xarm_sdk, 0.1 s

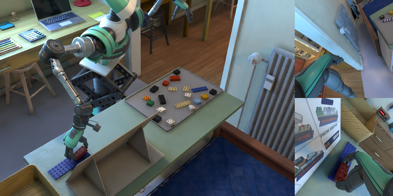R 254 -719 33, 6 18 -98, -35 -92 -19, 57, tips 15 10 124, 23 82 125, 6 82 125, -10 40 59, -21 40 53. L 361 436 214, 0 0 -100, -100 0 0, 96, tips 15 12 123, 21 -106 124, 4 -106 125, -13 -107 122, -28 -104 102. Base. Camera 876 -1442 1115, -29 71 -64, 92 38 1
right.set_servo_cartesian([253.8, -719.3, 33.4, -169.2, 0.4, -20.8])
right.set_gripper_position(506)
right.move_thumb(14.6, 10.2, 124.5)
right.move_index(23.2, 82.3, 125.0)
right.move_middle(5.9, 82.5, 124.9)
right.move_ring(-9.7, 39.8, 58.7)
right.move_little(-21.3, 39.9, 52.9)
left.set_servo_cartesian([361.4, 436.2, 214.1, 180.0, 0.0, -90.1])
left.set_gripper_position(850)
left.move_thumb(15.0, 12.0, 123.1)
left.move_index(21.1, -105.7, 124.2)
left.move_middle(4.0, -106.2, 125.3)
left.move_ring(-12.5, -106.9, 121.5)
left.move_little(-28.1, -104.4, 102.2)
base.move(0.0, 0.0, 0.0)

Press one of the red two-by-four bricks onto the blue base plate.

right.set_servo_cartesian([252.6, -721.9, 35.9, -164.3, 0.6, -20.8])
right.set_gripper_position(375)
right.move_thumb(18.7, 54.7, 112.0)
right.move_index(21.6, 59.2, 121.1)
right.move_middle(5.6, 61.5, 119.1)
right.move_ring(-9.8, 40.4, 57.6)
right.move_little(-21.2, 40.9, 51.1)
left.set_servo_cartesian([361.5, 436.5, 214.1, 180.0, 0.0, -90.1])
base.move(-0.1, 0.2, 0.0)
